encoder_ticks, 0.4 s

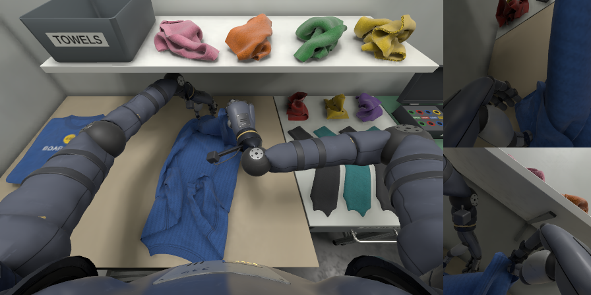R joints 70 33 -101 124 -26 -83 98, 546 -26 203, 77 15 -62, 61 12 78, 0, tips 15 39 125, 21 52 126, 6 54 127, -13 47 122, -27 49 109. L joints 67 13 -65 42 85 -56 -49, 702 72 46, 5 3 -100, -44 90 0, 50, tips 15 -14 125, 21 -80 126, 4 -79 125, -12 -80 122, -27 -82 109. Torso joints 696. Base. Head 0 54. Camera 123 0 597, 58 0 -81, 0 -100 0
2849,2427,898,3456,1756,1108,3163,0,15,39,125,21,52,126,6,54,127,-13,47,122,-27,49,109,2808,2195,1311,2525,3012,1409,1496,50,15,-14,125,21,-80,126,4,-79,125,-12,-80,122,-27,-82,109,696,0,0,2048,2047,2667

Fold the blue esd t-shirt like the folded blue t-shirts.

2849,2426,898,3456,1756,1108,3162,0,20,76,106,19,28,115,5,40,120,-13,47,122,-27,50,109,2796,2165,1313,2465,3007,1426,1458,51,15,-14,125,21,-80,126,4,-80,125,-13,-80,121,-27,-82,109,696,0,0,2048,2047,2667
